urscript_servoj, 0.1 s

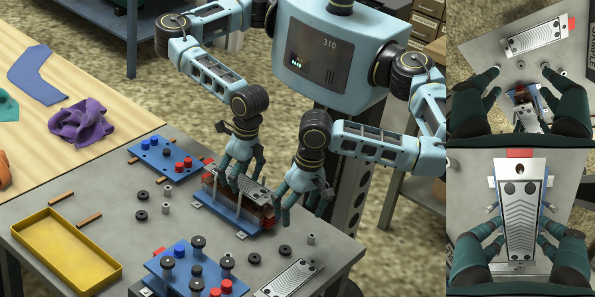R joints 85 16 -94 102 -96 85 86, 391 20 100, 0 0 -100, -100 0 0, 53, tips 19 -35 131, 19 35 131, -19 35 131, -19 -35 131. L joints 75 59 -75 117 -96 95 37, 424 218 144, 0 -1 -100, 94 -34 0, 67, tips 18 41 131, 19 -41 131, -19 -42 131, -19 42 131. Torso joints 745. Base. Camera 1442 819 1125, -63 -52 -58, -68 73 9
servoj([1.4884, 0.2727, -1.6471, 1.7741, -1.6728, 1.4846, 1.5085]) # right
rq_move(134) # right
set_thumb([0.019, -0.035, 0.131]) # right
set_index([0.019, 0.035, 0.131]) # right
set_middle([-0.019, 0.035, 0.131]) # right
set_ring([-0.019, -0.035, 0.131]) # right
servoj([1.3120, 1.0293, -1.3017, 2.0458, -1.6668, 1.6658, 0.6496]) # left
rq_move(103) # left
set_thumb([0.018, 0.041, 0.131]) # left
set_index([0.019, -0.041, 0.131]) # left
set_middle([-0.019, -0.042, 0.131]) # left
set_ring([-0.019, 0.042, 0.131]) # left
set_torso([0.745])
set_base([0.000, 0.000, 0.0000])

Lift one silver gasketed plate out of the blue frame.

servoj([1.5802, 0.3171, -1.5768, 1.8233, -1.5654, 1.5609, 1.5049]) # right
rq_move(168) # right
set_thumb([0.019, -0.027, 0.129]) # right
set_index([0.019, 0.021, 0.129]) # right
set_middle([-0.019, 0.021, 0.129]) # right
set_ring([-0.019, -0.020, 0.129]) # right
servoj([1.3132, 1.0231, -1.3020, 2.0461, -1.6671, 1.6678, 0.6559]) # left
rq_move(102) # left
set_thumb([0.018, 0.042, 0.131]) # left
set_index([0.019, -0.042, 0.131]) # left
set_middle([-0.019, -0.043, 0.131]) # left
set_base([0.000, 0.000, 0.0001])
